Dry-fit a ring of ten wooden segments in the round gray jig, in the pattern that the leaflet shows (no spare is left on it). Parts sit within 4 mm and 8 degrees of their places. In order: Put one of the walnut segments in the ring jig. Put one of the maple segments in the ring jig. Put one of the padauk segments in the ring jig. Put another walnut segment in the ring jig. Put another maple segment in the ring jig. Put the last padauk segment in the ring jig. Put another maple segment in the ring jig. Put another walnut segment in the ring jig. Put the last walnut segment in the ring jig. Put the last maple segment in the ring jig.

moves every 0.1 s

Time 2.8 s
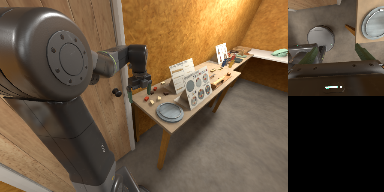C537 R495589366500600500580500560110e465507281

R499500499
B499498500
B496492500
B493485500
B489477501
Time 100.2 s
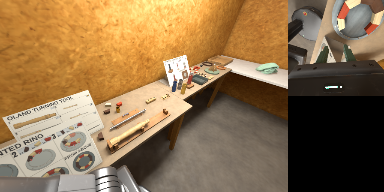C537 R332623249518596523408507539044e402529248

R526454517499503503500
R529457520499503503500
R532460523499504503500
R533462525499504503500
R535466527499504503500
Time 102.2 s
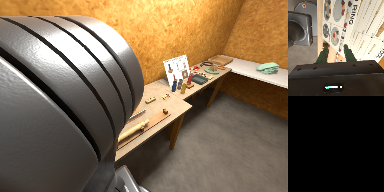C537 R407581320498600509423492564044e483509263

R529500548499504502500
R527501549499504502500
R525504550499504502500
R524507551499504502500
R522510552499504502500
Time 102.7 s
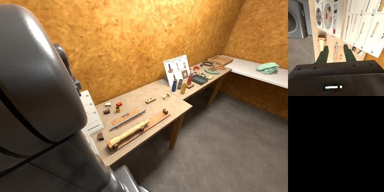C537 R422583346493600506429491570044e471507262

R519512552498504503500
R516515552498504503500
R514518552499504502500
R511521552499504502500
R508524551498504502500
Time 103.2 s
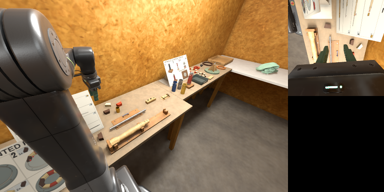C537 R430592373488599503435490575044e458507282

R504527550498504502500
R501530548499504503500
R498533545499504503500
R496536543498504502500
R493539540498504502500
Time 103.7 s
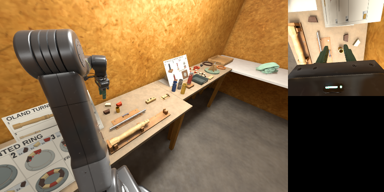C537 R431608395484599500440491579044e450515310

R491542536498504503500
R491544531498504503500
R491547527498504503500
R491549522498504503500
R492550517499503502500
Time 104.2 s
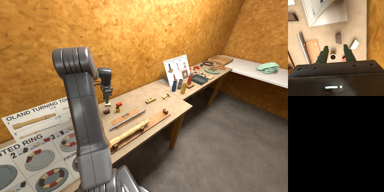C537 R426635412479598496447492584044e445529333

R493548511499503502500
R495543507498503502500
R498533503499503502500
R499522500500502501500
R500510498
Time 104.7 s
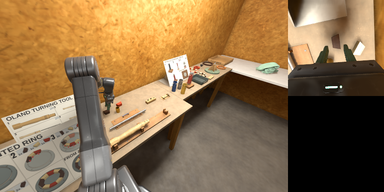C537 R424654415476597494451493587044e443539345

hold
R500499499500500500500
hold
R499502499
R494515497501497500500
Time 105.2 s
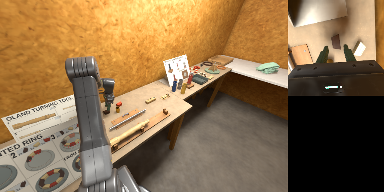C537 R424655415476597494450493587044e442540345

R489527496501495500500
R491524497
R496512498
R499503498
hold
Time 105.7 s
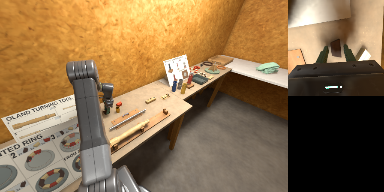C537 R421664415476597494447492584044e440544349

hold
R500499499501500500460
R500499499501500500460
R500499499500499500460
hold
R500499499500500500470
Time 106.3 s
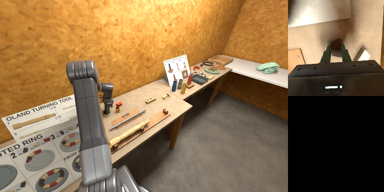C537 R421664415476597494446492584028e440544349

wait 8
R499499498
R499499497
hold
hold
hold
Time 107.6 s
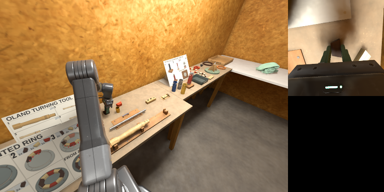C537 R421664414476597494447492584028e439544348

R500487499
R500472499500501500500
R500456498500504500500
R500448498499508499500
R499443497499509498500
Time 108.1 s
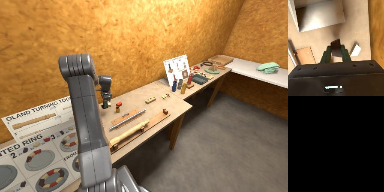C537 R421644414476597496454493588028e441536341

R499443497499509498500
R498443495500509498500
R497444494500510499500
R496443493499510499500
R496444491499509499500
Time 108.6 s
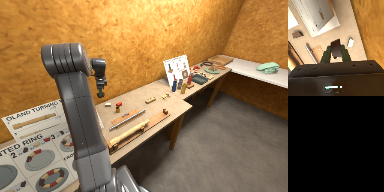C537 R419614412479598499470495595028e444525327

R494445490499509498500
R493445487499509498500
R491446484500509499500
R488450480500509499500
R482461471500509499500
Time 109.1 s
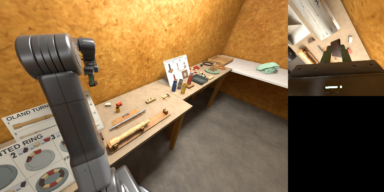C537 R414586404482598502487496599027e445517314

R475475463499509499500
R470488457499509499500
R468496455500509499500
R467499454500510500500
R467499454500510500500
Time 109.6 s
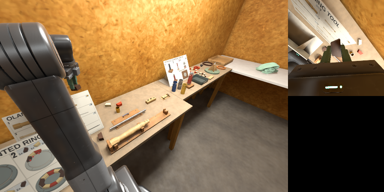C537 R397581381484599505505496600027e446511297

R467499455500509499500
R466499455500509499500
R466499455500509500500
R466500455500509500500
R466500455499509500500
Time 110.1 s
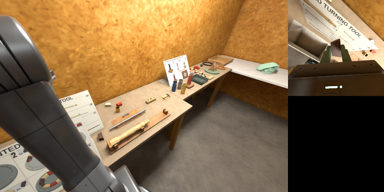C537 R378581358487599508522495598027e446509285

R466500456499509500500
R467499456500510500500
R468499455500510501500
R468499454500509501500
R469499454500509500500
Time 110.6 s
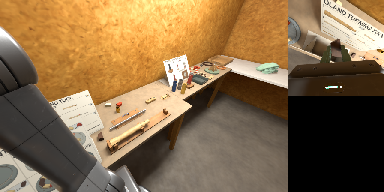C537 R361581336488599510537495593027e444509279

R470500454500509500500
R470500453500509500500
R471499452500509500500
R473500451500510500500
R475500451500510501500
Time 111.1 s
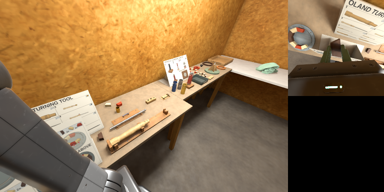C537 R343581308491599514555493583027e437510275

R476500451500509501500
R477499450500509501500
R478499449500509500500
R480499449501509500500
R482502449501509501500
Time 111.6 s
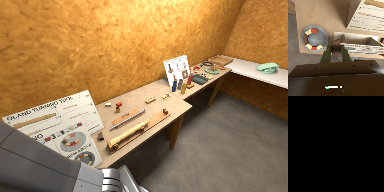C537 R330581281493598517568492573027e427513267

R485513453500509501500
R488526459500509501500
R491539469500510501500
R495548477501510501500
R497552483501509501500
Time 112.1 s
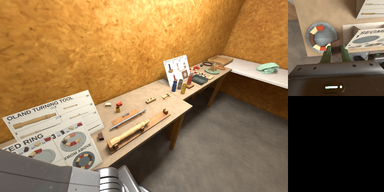C537 R325597264495598519579492560027e417518259

R498553487501509501500
R498554490500509501500
R499555492501509501500
R499555494501509501500
R500554495501509501500
